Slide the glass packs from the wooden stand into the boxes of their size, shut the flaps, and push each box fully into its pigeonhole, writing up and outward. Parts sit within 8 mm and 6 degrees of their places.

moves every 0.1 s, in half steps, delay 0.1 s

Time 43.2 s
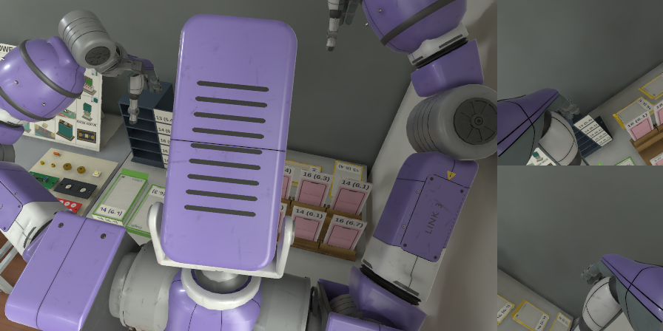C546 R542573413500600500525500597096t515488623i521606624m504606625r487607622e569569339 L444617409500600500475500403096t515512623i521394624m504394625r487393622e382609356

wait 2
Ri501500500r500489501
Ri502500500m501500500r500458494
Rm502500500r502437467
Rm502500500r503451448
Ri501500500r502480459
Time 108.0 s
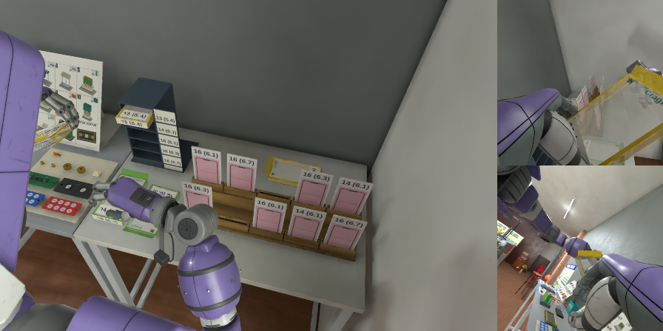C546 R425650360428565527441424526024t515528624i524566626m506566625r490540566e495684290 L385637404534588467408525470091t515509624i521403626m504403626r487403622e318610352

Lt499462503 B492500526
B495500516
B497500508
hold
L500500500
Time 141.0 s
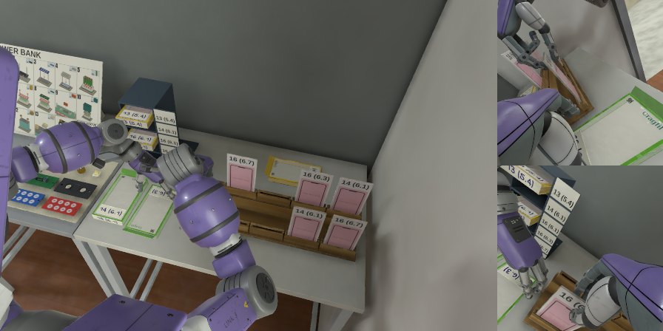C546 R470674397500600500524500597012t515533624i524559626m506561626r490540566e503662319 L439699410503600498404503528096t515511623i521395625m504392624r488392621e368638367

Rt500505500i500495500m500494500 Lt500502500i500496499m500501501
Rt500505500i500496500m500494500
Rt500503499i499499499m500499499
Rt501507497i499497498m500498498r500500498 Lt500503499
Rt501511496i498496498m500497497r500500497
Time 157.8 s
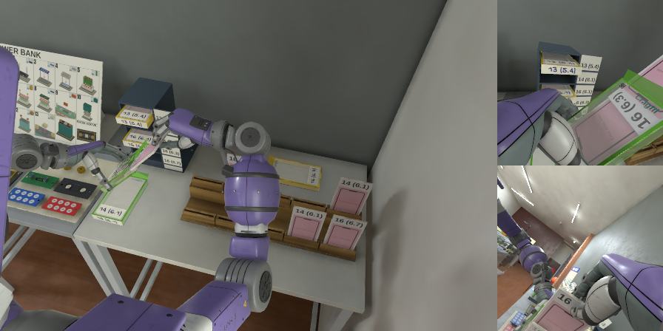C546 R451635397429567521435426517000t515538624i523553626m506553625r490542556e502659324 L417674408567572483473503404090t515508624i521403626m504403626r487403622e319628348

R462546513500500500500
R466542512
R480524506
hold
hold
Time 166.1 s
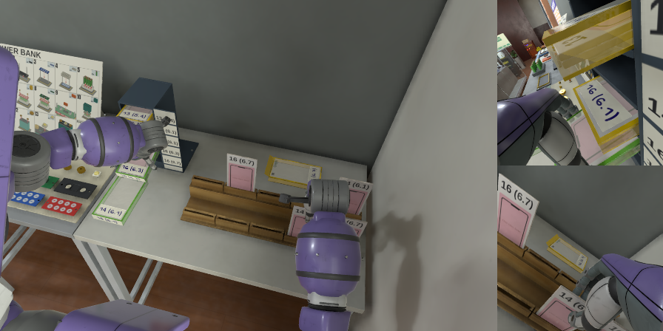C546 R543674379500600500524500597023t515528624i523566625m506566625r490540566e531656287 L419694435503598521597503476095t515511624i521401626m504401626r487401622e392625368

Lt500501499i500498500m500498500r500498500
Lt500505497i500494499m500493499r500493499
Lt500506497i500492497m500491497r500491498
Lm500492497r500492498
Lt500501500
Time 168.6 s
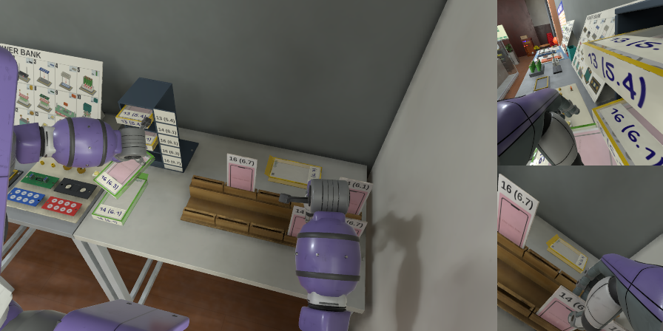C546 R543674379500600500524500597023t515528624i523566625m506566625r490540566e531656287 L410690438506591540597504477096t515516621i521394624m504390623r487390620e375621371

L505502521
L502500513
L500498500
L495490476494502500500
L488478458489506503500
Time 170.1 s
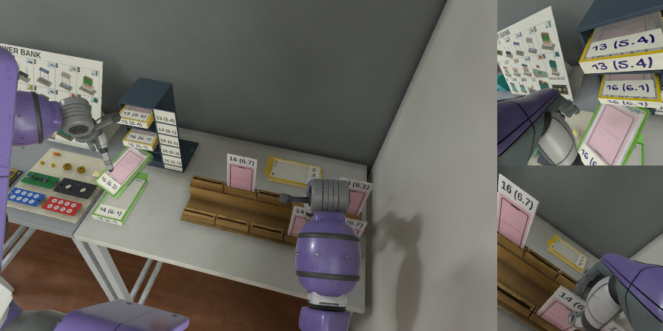C546 R543674379500600500524500597023t515528624i523566625m506566625r490540566e531656287 L403678425516598486541480411096t515516621i521394624m504390623r487390620e347607367

L509474445473560493500
L515474439473558493500
L518472430472558492500
L522474426473558490500
L522478426476558490500e494498497
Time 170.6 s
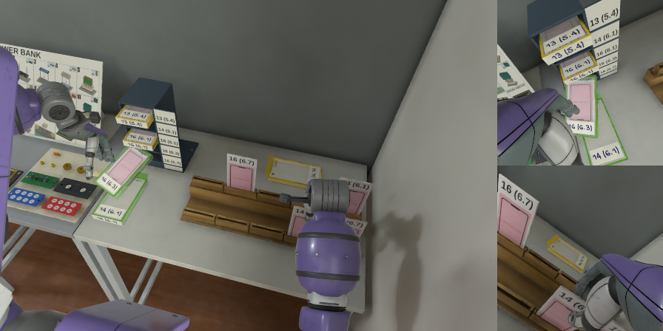C546 R543674379500600500524500597023t515528624i523566625m506566625r490540566e531656287 L406670407505589456487456411096t515516621i521394624m504390623r487390620e339606363

L520482430479558490500
L519490438483562489500
L515500450489560486500
L509510462496562484500
L507518473504562482500e497520500
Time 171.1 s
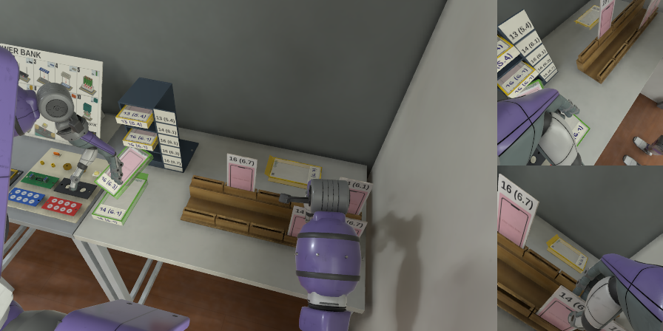C546 R543674379500600500524500597023t515528624i523566625m506566625r490540566e531656287 L410667391488583445442449436096t515516621i521394624m504390623r487389620e338608363

L503528486510558479500e494522497
L497534497512552479500e489526494
L496524501510532484500
L499510501503510494500
hold
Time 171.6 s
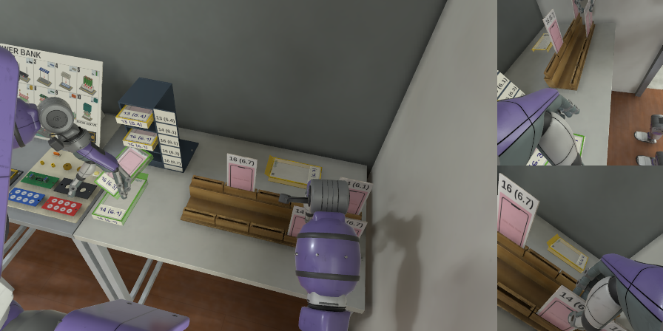C546 R543674379500600500524500597023t515528624i523566625m506566625r490540566e531656287 L410674388479590461411466470096t515516621i521394624m504390623r487389620e336614362

hold
L494522509511520489500
L490546519521542476500
L486554523525550471500
L485558524528550469500
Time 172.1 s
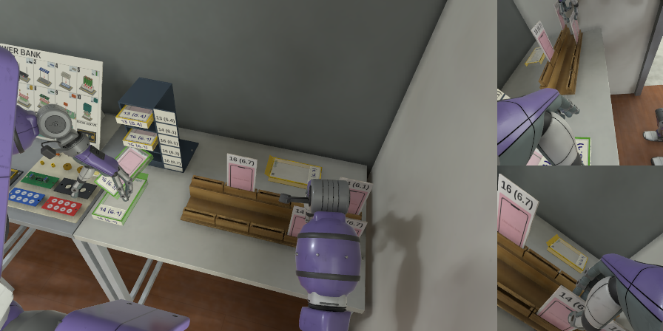C546 R543674379500600500524500597023t515528624i523566625m506566625r490540566e531656287 L409679391482594471405476482096t515516621i521394624m504390623r487389620e335618361

L485560524526548470500
L485562524524546473500
L492558517517532480500
L496552510511518489500e506524497
L497530506507508496500
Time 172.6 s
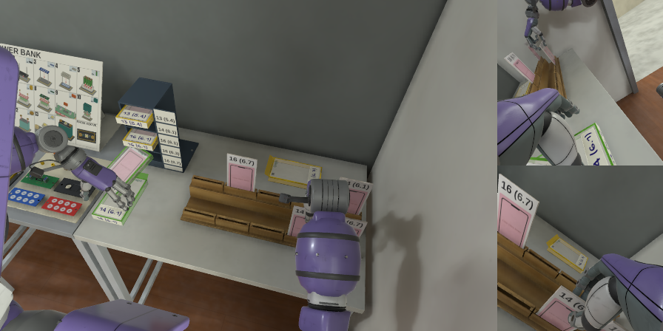C546 R543674379500600500524500597023t515528624i523566625m506566625r490540566e531656287 L406695398501600496402502521096t515516621i521393624m504390623r487390620e333631358

L499508501
hold
L500500500500500500500
hold
L500496500
L497480503504504499500
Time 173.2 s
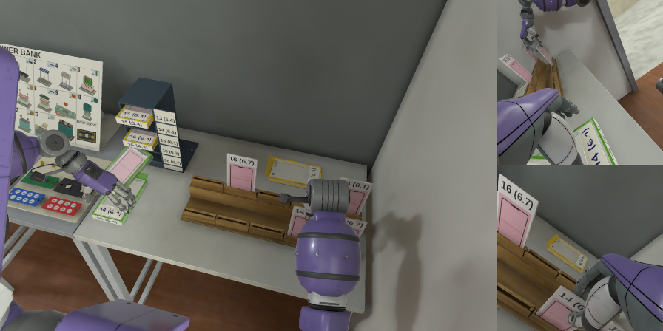C546 R543674379500600500524500597023t515528624i523566625m506566625r490540566e531656287 L406699399503600499403503525096t515516621i521393624m504390623r487390620e333632358

L493464510511508494500
L488474521524516487500
L481492531537522483500
L475502537542526480500
L476504538542528480500
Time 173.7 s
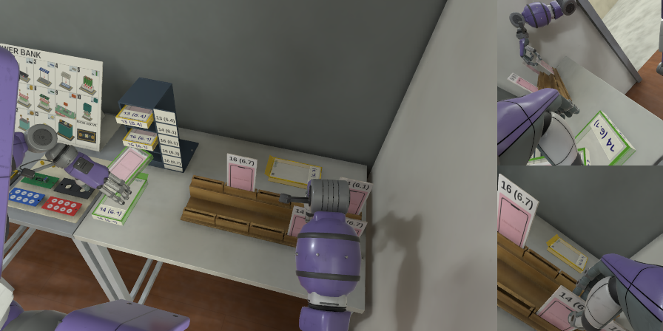C546 R543674379500600500524500597023t515528624i523566625m506566625r490540566e531656287 L403694405515597520408506539096t515516621i521393624m504390623r487389620e329632355

L476504538542528480500
L479504536541526481500
L482504527532520487500e494510492
L486504520523514491500
L494502511511506494500
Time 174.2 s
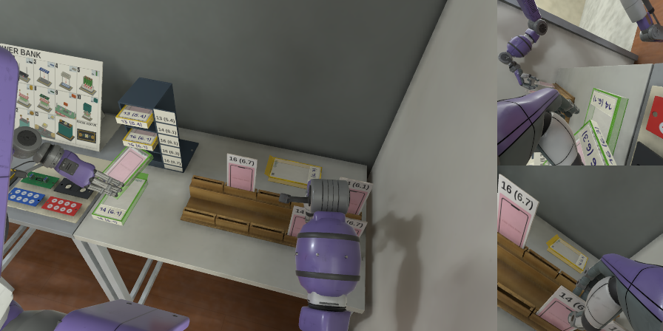C546 R543674379500600500524500597023t515528624i523566625m506566625r490540566e531656287 L398694415537581545420503561096t515516621i521393624m504390623r487390620e326637351

hold
hold
hold
L501508501
L503518506501500499500
L504524507
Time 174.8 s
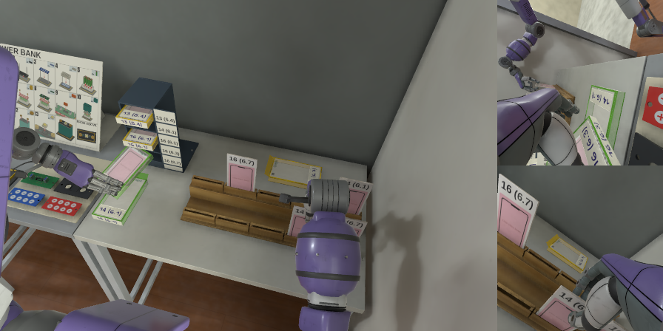C546 R543674379500600500524500597023t515528624i523566625m506566625r490540566e531656287 L398695416539579547421502562096t515516621i521393624m504390623r487390620e326638351

L506524506
L506522506
L504520507
L503516506
L503512503
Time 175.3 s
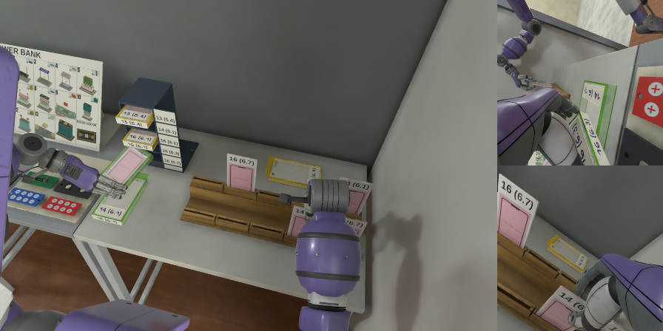C546 R543674379500600500524500597023t515528624i523566625m506566625r490540566e531656287 L400701418540579547421503562096t515516621i521393624m504390623r487390620e329641352

L501506501i500495497
Li500497498
Li500497498
Li500497497
Lt500499501i500503501m500503501r500503502
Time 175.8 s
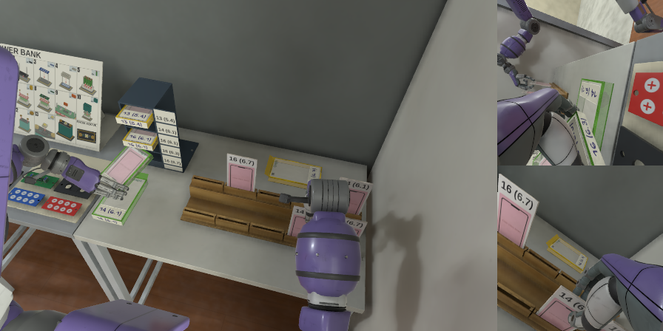C546 R543674379500600500524500597023t515528624i523566625m506566625r490540566e531656287 L400703418540579547421502562096t515516621i521392623m504390623r487390620e330642352

Lt500493503i500511502m500508502r500509502
Lt500489504m500512502r500513501
Lt500489502i500507501m500510501r500512500
Lt500501499m500501500r500505500
Lt500491502i500511502m500502500
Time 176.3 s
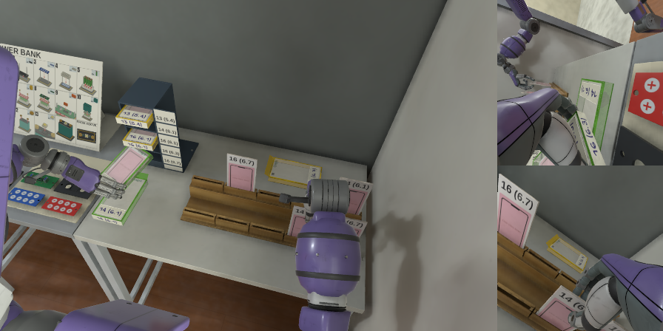C546 R543674379500600500524500597023t515528624i523566625m506566625r490540566e531656287 L400703418540579547421502562092t515509623i521401625m504401625r487402621e330642352

Lt501473503i500519502m500507500r500505501
Lt502459502i499524501m500511500r500506501
hold
Lt502456501i499530498m500515499
hold
Lt501456501i500530499r501507501
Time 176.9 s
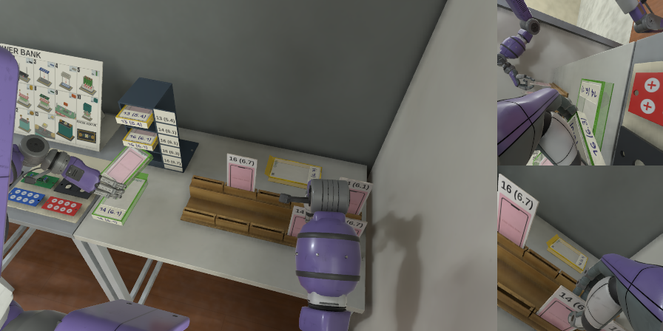C546 R543674379500600500524500597023t515528624i523566625m506566625r490540566e531656287 L400703418540579547421502562089t515507624i521404625m503403625r487402622e330642352

hold
L500500500500498500500
hold
hold
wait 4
L499500499499500501500
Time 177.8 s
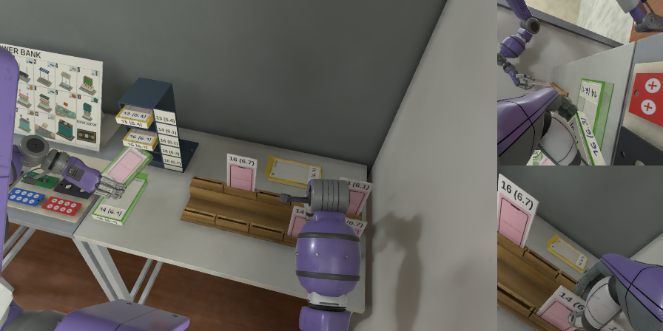C546 R543674379500600500524500597023t515528624i523566625m506566625r490540566e531656287 L400703418539578548421502561089t515508624i521404625m504403625r488403622e330642352

L496492493496500504500
L497482486492498506500
L503476480487494507500
L508474480486490509500
L518476484486484506500
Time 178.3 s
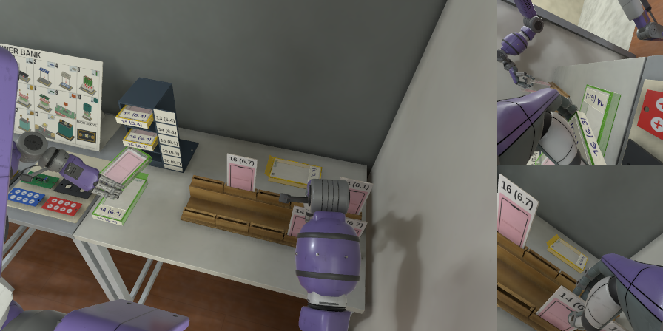C546 R543674379500600500524500597023t515528624i523566625m506566625r490540566e531656287 L400699415534584543419502559089t515508624i521404625m504403625r488403622e328639352

L527478487487478504500e494476506
L531480488487476504500
L532480490487476504500
L534482488487476504500t500456501m501514500r500505500
L531482488489476503500
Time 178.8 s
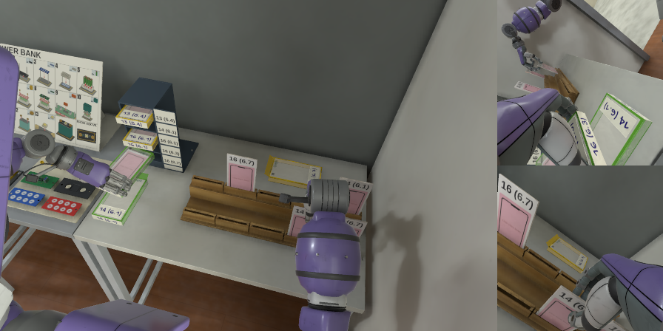C546 R543674379500600500524500597023t515528624i523566625m506566625r490540566e531656287 L407693411521590538408504540089t515508624i521404625m504403625r488403622e327633353

L531480488489476503500
L530482490487476504500
L528484491487478504500m500515499r500506501
L524486493492482503500
L514490494496488501500
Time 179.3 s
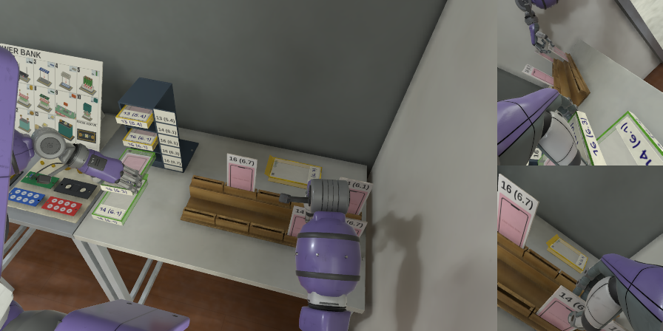C546 R543674379500600500524500597023t515528624i523566625m506566625r490540566e531656287 L415689408509595531402504519089t515508624i521404625m504403626r487404622e330629356

hold
hold
hold
L504500507506500500500
L507500515508500500500
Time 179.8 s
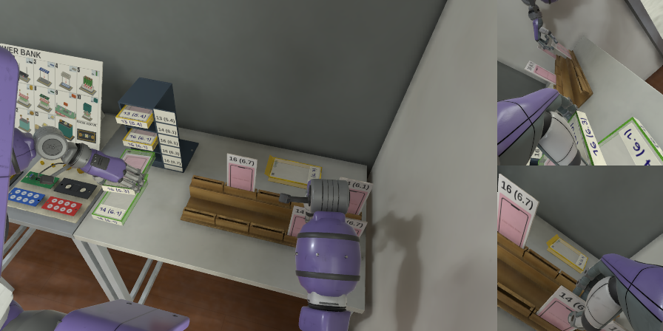C546 R543674379500600500524500597023t515528624i523566625m506566625r490540566e531656287 L416688408508595531401503515089t515508624i521404625m504403626r487404622e330628357

L509500517510500498500e507494504
L507500515510500498500
L509500511508500500500
L510502507
L506498511500502500500
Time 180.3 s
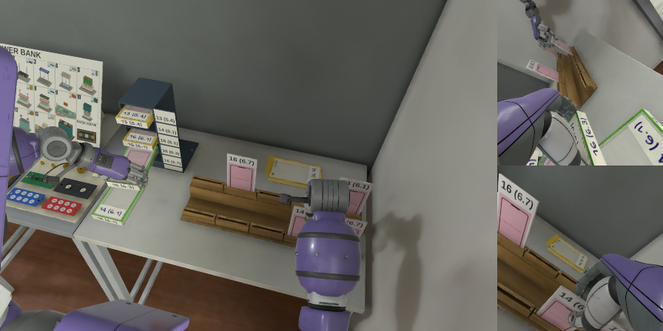C546 R543674379500600500524500597023t515528624i523566625m506566625r490540566e530656287 L418688412508592538401502515089t515508624i521404625m504403626r487404622e332627358

L497498517500506500500
L493502524500508500500
L492502534501510499500
L495504545504510499500t501457501r501505500
L501508554506506500500
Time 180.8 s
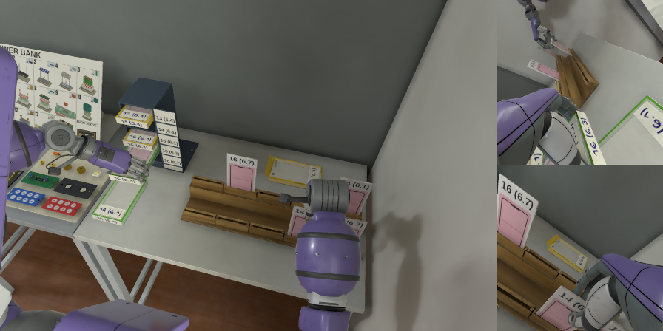C546 R543674379500600500524500597023t515528624i523566625m506566625r490540566e530656287 L417688419511592538402503522089t515508624i521404625m504403626r487404622e335629360

L508508558506504500500
L511508558507502498500
L512508554507500498500r501506501
L510506541506500500500
L506502523
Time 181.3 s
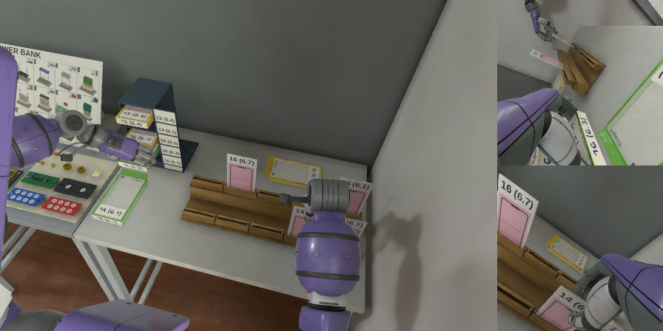C546 R543674379500600500524500597023t515528624i523566625m506566625r490540566e530656287 L420691434514590542403503525089t515508624i521404625m504403626r488404622e348634364

hold
L499500501
hold
L500500500
Lt501468503i499523501m500511500r500504500
Lt500489502i500508501m500504500r500501500
Lt500501500i500499500m500499500r500499500
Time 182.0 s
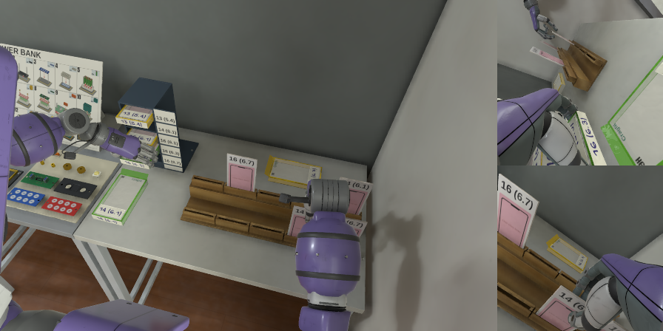C546 R543674379500600500524500597023t515528624i523566625m506566625r490540566e530656287 L420691436513589543403502525089t515508624i521404625m504403626r488404622e351634365

Lt500501499i500499500m500499500r500499500
Lt500501499i500498500m500498500r500498500
Lt500501499i500498500m500498500r500497500
Lt499507496i500494500m500493500r500493500
Lt500509496i500490498m500489498r500489498
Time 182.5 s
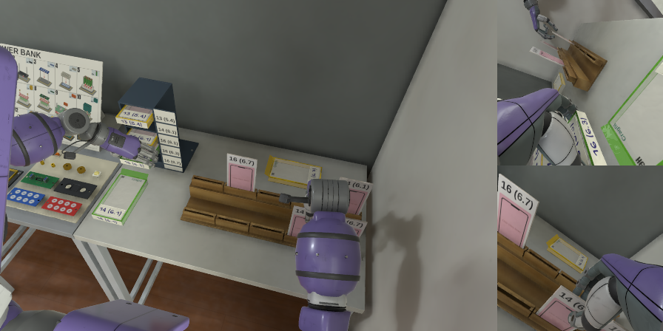C546 R543674379500600500524500597023t515528624i523566625m506566625r490540566e530656287 L420691436513589543403502525095t515511623i521400625m504401626r487401622e351634365

Lt500506497i500492497r500491498
Lt500502500
L499500499497500500500t500498501i500498498
L494498486489500503500t500497502e499488504
L491494472477502506500i500496498e499482507
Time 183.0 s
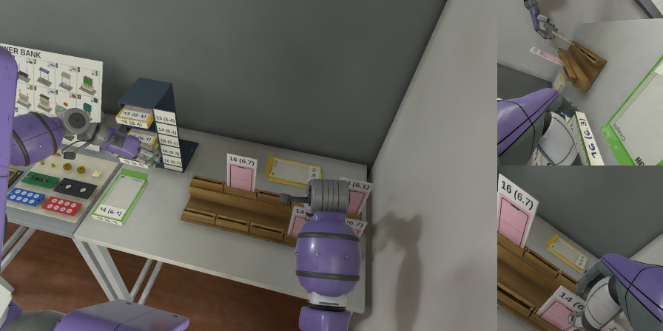C546 R543674379500600500524500597023t515528624i523566625m506566625r490540566e530656287 L420691436513590542403502525096t515518620i521394624m504390624r487390620e351634365

L488492466472502506500e500484506
L494494466473500505500e504490504
L517496474483500503500
L541502484
L548502497
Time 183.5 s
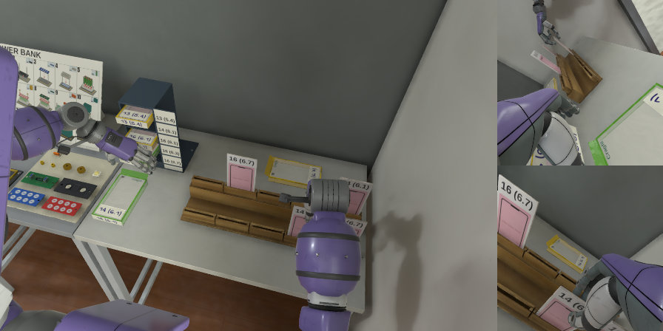C546 R543674379500600500524500597023t515528624i523566625m506566625r490540566e531656287 L419690427510597523403504525096t515516621i521394624m504390624r487390620e351631366

L540500508
L526500519510500498500
L514502525521500495500
L509502528525500494500
L507500530524500493500
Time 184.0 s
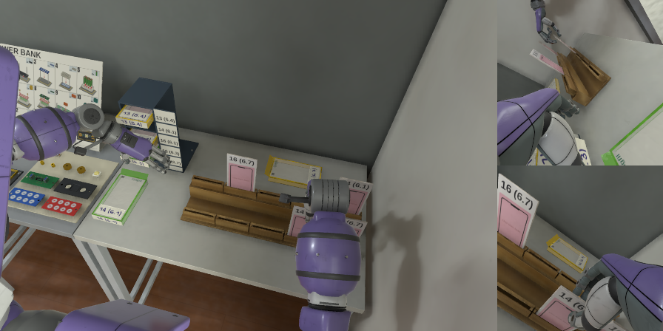C546 R543674379500600500524500597023t515528624i523566625m506566625r490540566e531656287 L429690430511595530403503526096t515516621i521394624m504390624r487390620e358632368

L507500527
L505500521504500499500
L503500511
L500498500500500500500
L494492480489500503500
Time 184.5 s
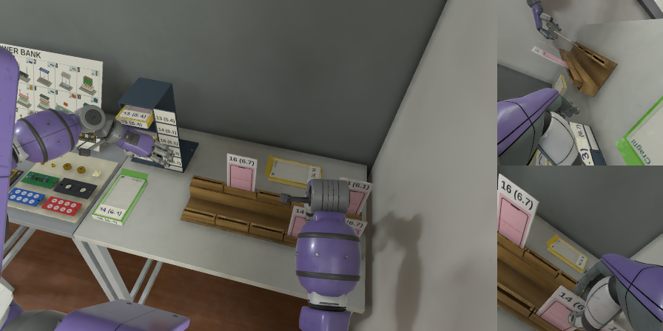C546 R543674379500600500524500597023t515528624i523566625m506566625r490540566e531656287 L430690437514591540403503526096t517517621i521394624m504390624r487390620e360634368

L484486456480500506500t498499500e472476500
L468490430480500506500
L448502410484500504500
L437514402490500502500
L431522402t500501500e395496450
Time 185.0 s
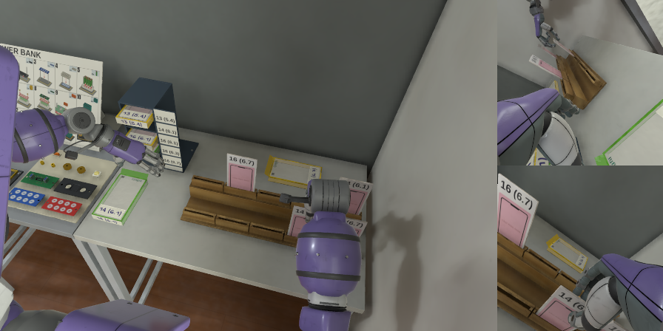C546 R543674379500600500524500597023t515528624i523566625m506566625r490540566e531656287 L423689422510596528403503525096t515516621i521394624m504390624r487390620e347630365

L432528403e405494446
L439532410e420498447
L457536438e451506461
L476538465e477510478
L490524487
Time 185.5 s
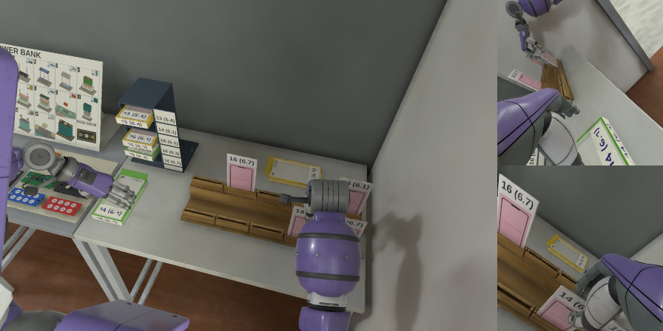C546 R543674378500600500524500597023t515528624i523566625m506566625r490540566e531656287 L407696398510596526403503525096t515517621i521394624m504390624r487390620e324630352

L497510494
L500500500500502500500
hold
L500500500
Rt500503500i500497500m500497500 L500504500
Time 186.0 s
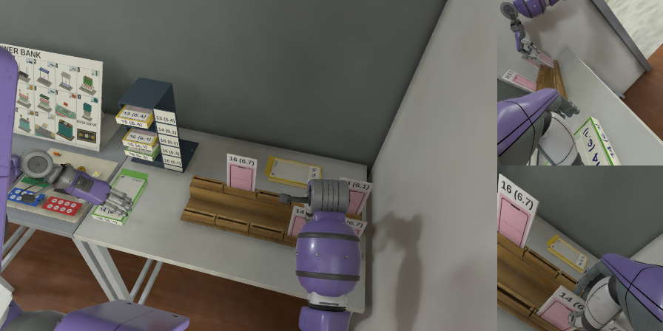C546 R543674379500600500524500597023t515528624i523566625m506566625r490540566e530656287 L406699396510596526403503526096t515517621i521394624m504390624r487390620e323631350

Rt500505500i500495500m500495500 L500522500
Ri500495500m500495500 L500540500
Rt500504500i500495500m500495500 L500540500
Rt500504500i500495500m500495500 L500532500
Rt500504500i500495500m500495500 L499520501
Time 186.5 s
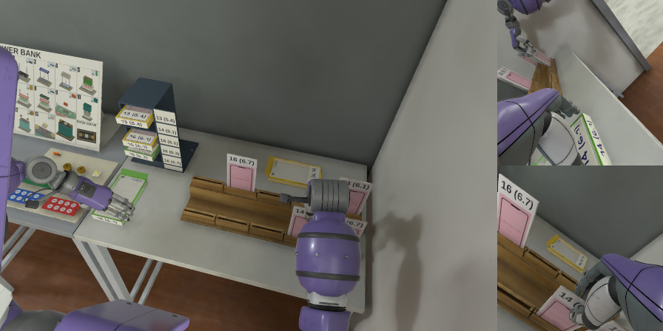C546 R543674379500600500524500597013t515533624i523560626m506560625r490540566e530656287 L406706396510596526404503526096t515517621i521394624m504390624r487390620e324634351

Rt500504500i500494500m500495500 L500512500
Rt500504500i500494500m500495500 L500506500
Rt500504500i500495500m500495500
Rt500503499i500498499m500499499
Rt501508497i499497498m500498498r500500498
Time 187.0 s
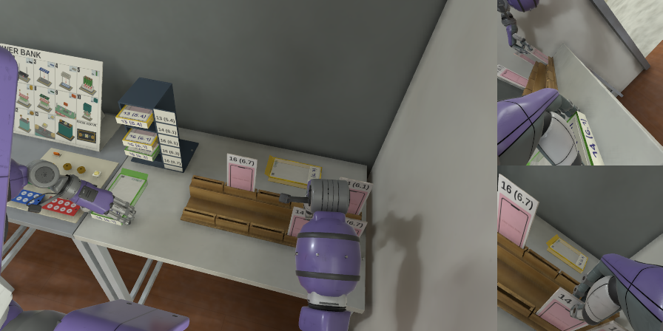C546 R543674379500600500524500597002t515537625i524553626m506553626r490540566e531656287 L406709396510596526403503526096t515517621i521394624m504390624r487390620e325636351

Rt501513495i498496497m499496497r500500497 Lt500496502i500504502m500504502r500503501
Ri498495498r500500497 Lt500490503i500509501m500509501r500508502
Ri499493498m500494498r500500497 Lt500487503i500512501m500513501r500512502
Rr500500497 Lt500499500i500501500m500511500r500511501
Rm500494497r500500497 Lt501497501i500503501m500501501r500507500
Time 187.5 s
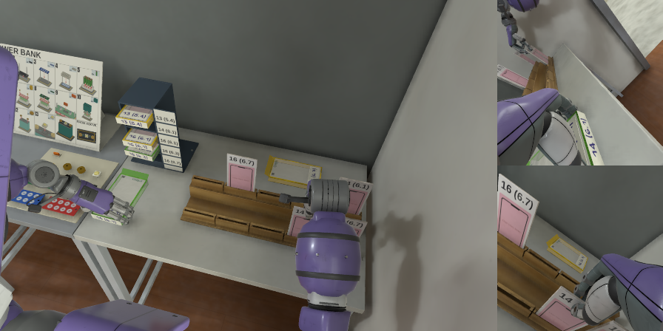C546 R543674379500600500524500597000t515539624i524554626m506554625r490540562e530656287 L406709396510596526403503526095t514510623i521402625m504399625r487398622e325636351

Rr500501497 Lt501481504i499513502m500502501r500503500
Lt501463503i499523502m500507501r500503500
Rm499495498r500501498 Lt501458501i499524501m500510500r500505501
Lt501456502i500528500m500514499r500506501
Rr500501498 Li500529499r501507501
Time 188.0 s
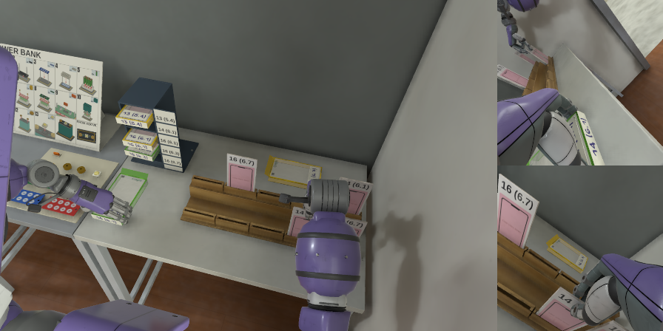C546 R543674379500600500524500597000t515538624i524553626m507553625r490541558e530656287 L405709396510596526403503526090t515508624i521403625m504402626r487402621e325635351

R500496500 L500498500m500514499
R500472500 L500478500t501456501r501506501
R499442499501498499500 L501454499501502499500
R489412494509490503500 L506434491506516491500
R476394488517480505500 L510428481510532484500e480482489
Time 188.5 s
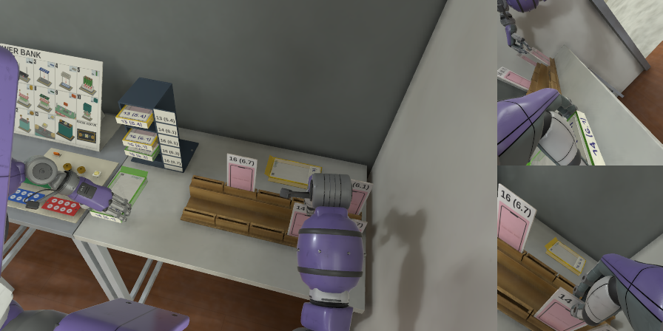C546 R543670379500600500524500597000t515538624i524553626m506553625r490542556e532653289 L406706396510596526404503526090t515508624i521403625m504403626r488402622e324633350

R462384479528468508500 L512436476514542477500e483490489
R450390474536458512500 L515454473515546476500
R446390472540454514500 L515460473517550474500
R445394474541452515500 L517462474517550474500
R442408477538450515500e488510521 L515464476517550474500
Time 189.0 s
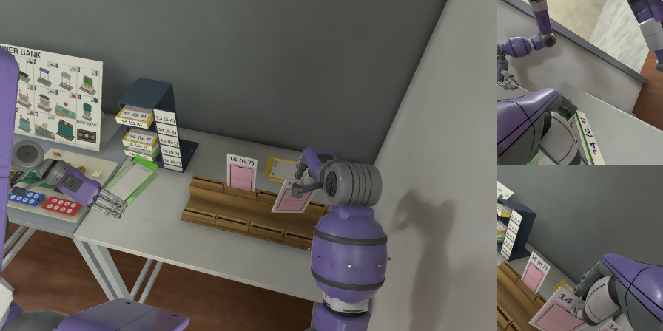C546 R533641375490597523498477597000t515538624i524553626m506553626r490542556e535650286 L410689391536588529420514558089t515508624i521403625m504403626r488402622e320632347

R439418480537448514500 L515462476517550474500
R436430482534446511500 L517462477518548476500
R432440484531442511500 L518462476518550476500
R431450485530440512500 L520462477517550474500e527506521
R428460488528442511500 L520462477517550474500e530502524
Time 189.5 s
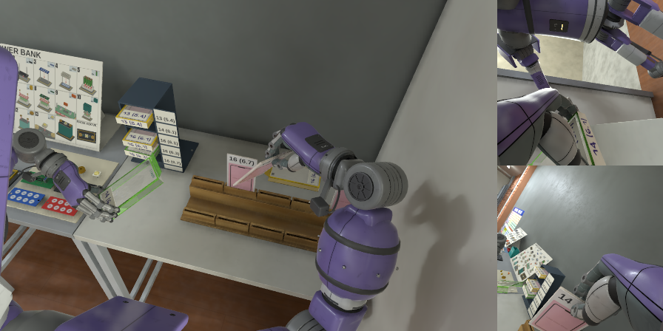C546 R515617369463582543460444572000t515538624i524553626m506553626r490542556e531651295 L415678383568571518460516590089t515507624i521404625m504403626r488403622e324636350

R425468491527440510500 L518464479517548477500
R425472491524440507500 L518466481515544479500
R421482493524444507500 L514474486511534483500t500458501r500505500e533518515
R418496495521452507500 L510482490508522489500
R432514498513470504500 L506492494503510494500
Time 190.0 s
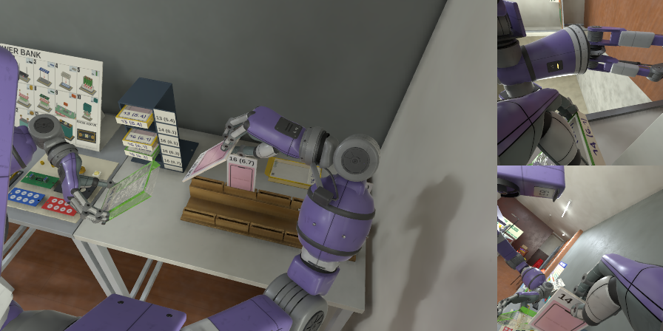C546 R491606365432567531436426520000t515538624i524553626m506554626r490542556e522652311 L421666376585552491509504600089t515507624i521404625m504403626r488403622e333638355

R450524499506486500500t502511497m500494497r500501500
R476516499501496501500 L500500500500500500500
R493506499
Lr500506501
hold
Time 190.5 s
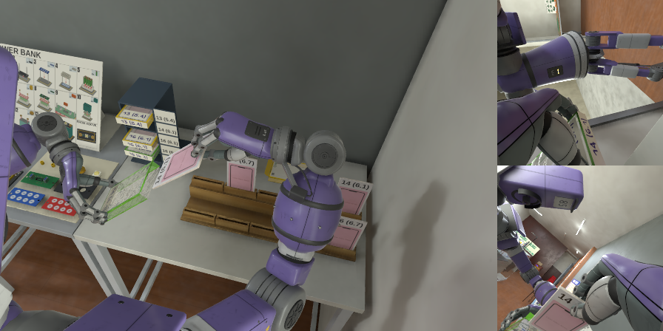C546 R480610364427564525435424506000t516538624i524553626m507553626r490543556e515656315 L422665375586550488513502599089t515507624i521404625m504403626r488403622e334639356

hold
R497506500502502507500
R492512500502502513500
R484518502502502510500
R479522502
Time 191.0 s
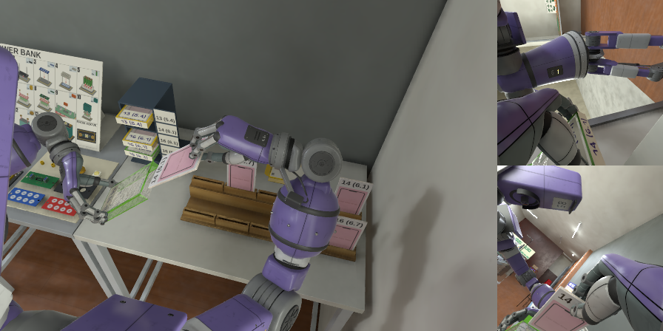C546 R479611365424559526440420506000t516538624i524553626m507553626r490543556e514659313 L422665375586550488513502599089t515507624i521404625m504403626r487403622e334639356

R480518497499500501500
R487512496
R493508493
R494506492
R491508497499498499500
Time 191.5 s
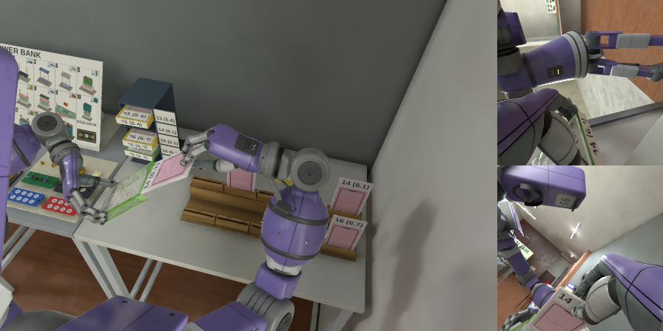C546 R475615363423559526441420507000t516538624i524553626m507553626r490543556e511664311 L422665375586550488513502599089t515507624i521404625m504403626r487403622e334639356

R490510507496494499500
R488516521492490500500 Lt500459502i500529500
R482522533489488503500
R475528534487488502500
R469532529489488500500
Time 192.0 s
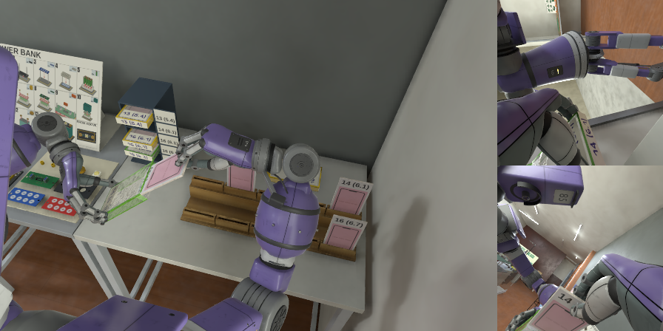C546 R471620368421560516441420508000t516538624i524553626m507553626r490543556e509663314 L422665375586550488513502599090t514508624i521404625m504403626r487403622e334639356

R462540519494492500500
R456544510497498500500
R455544506
R462538505500500500500
R477522503
